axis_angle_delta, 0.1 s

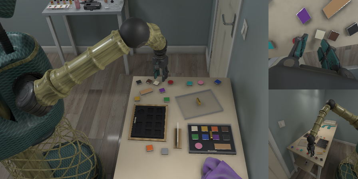R 770 -116 52, 0 0 -100, -44 90 0, 44. Base. Camera 132 -1164 1136, 28 66 -69, 88 -47 -9

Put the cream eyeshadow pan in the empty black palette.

position: -0.1 0.0 0.0; rotation: 0.01 0.01 -1.00 2.0
base: 0.0 0.0 0.0
